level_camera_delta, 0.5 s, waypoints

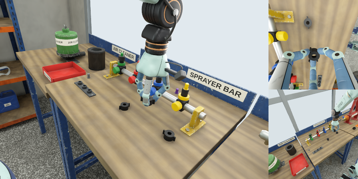R 67 282 440, 0 100 0, -98 0 -20, 25, tips 0 -18 145, 19 11 146, -19 10 146. Base. Camera 395, 4 50 87, 100 -8 0

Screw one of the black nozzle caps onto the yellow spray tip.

R603446544501492500485t500518491i473485484m527487484 B500500500
